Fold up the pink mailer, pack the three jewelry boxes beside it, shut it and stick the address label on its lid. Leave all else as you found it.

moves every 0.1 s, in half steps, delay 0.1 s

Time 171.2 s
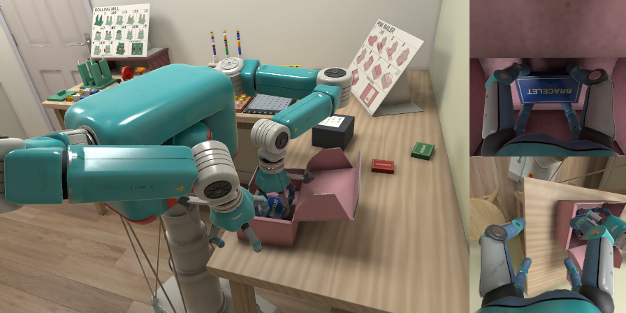C532 R490625371511591539585471543089t500448623i551500623m500551623r449500623e417555331 L511653417500600500546500411077t500546623i544500623m500456623r457500623e559596471

L498500499i491498499m501509499r507498499
Li490498499m501509499r507498499
L499498502i490498499m501510499r507498499
Li490498499m501510499r507498499
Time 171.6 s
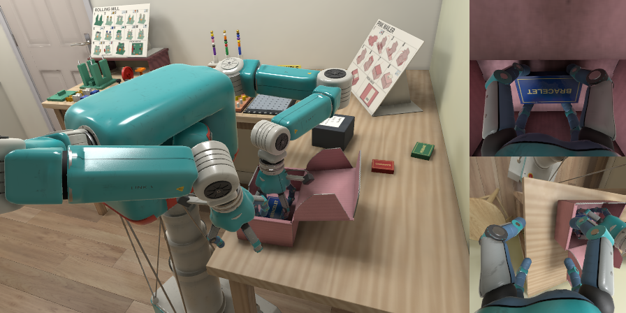C532 R490625371511591539585471543089t500448623i551500623m500551623r449500623e417555331 L510653417500600500546500411077t500546623i544500623m500456623r457500623e559596471

Li491498499m501510499r507498499
Li491498499m501510499r507498499
Li491498499m501510499r507498499
L499500502i490498499m501510499r507498499
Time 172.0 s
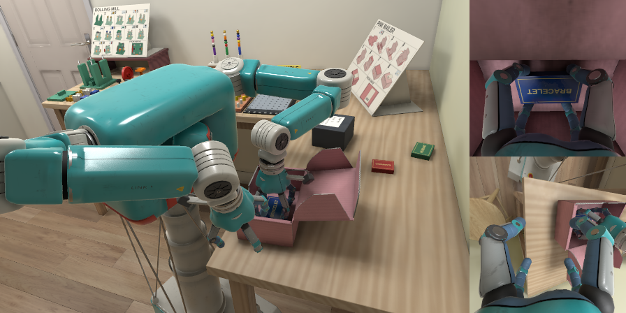C532 R490625371511591539585471543089t500448623i551500623m500551623r449500623e417555331 L510653417500600500546500411077t500546623i544500623m500456623r457500623e559596471

Li490498499m502510499r507498499
Li490498499m502509499r507498499
Li491498499m502509499r507498499
Li491498499m502509499r507498499
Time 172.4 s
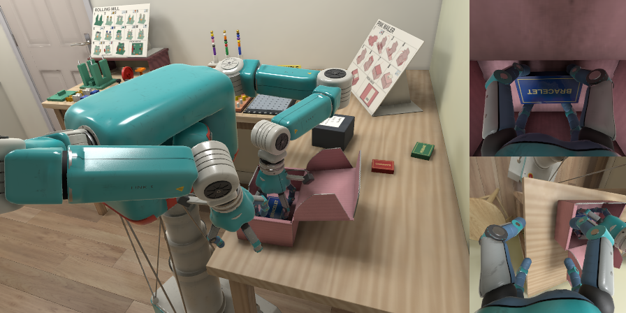C532 R490625371511591539585471543089t500448623i551500623m500551623r449500623e417555331 L511654417500600500546500411077t500546623i543500623m500456623r457500623e559596471

Lt500497499i493499499m501507499r506499499
Lt500499500i498500500m500502500r502500500
Lt500501500i501500500m500499500r499500500
Lt500502500i502500500m500498500r498500500
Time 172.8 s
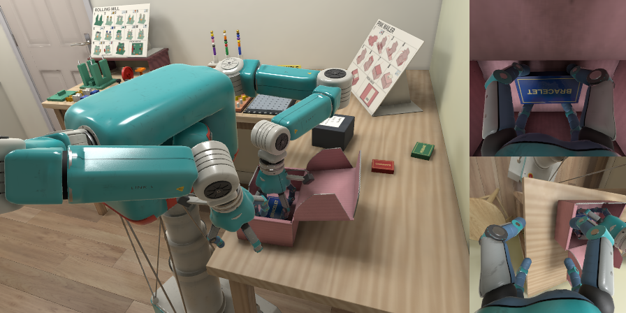C532 R490625371511591539585471543089t500448623i551500623m500551623r449500623e417555331 L511654417500600500546500411078t500546623i544500623m500455623r456500623e559596471

Lt500503500i503500500m500497500r497500500
Lt500504500i504500500m500496500r496500500
L498498499t500508500i510500500m500491500r490500500
Lt500505500i510500500m500493500r492500500
